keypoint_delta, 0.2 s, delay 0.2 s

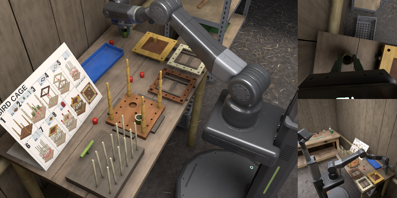R -124 1083 1453, 5 97 24, 98 0 -21, 33. Base. Camera 1081, 0 75 67, 100 0 0

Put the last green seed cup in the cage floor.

R502470489507501498488501501 B500500500
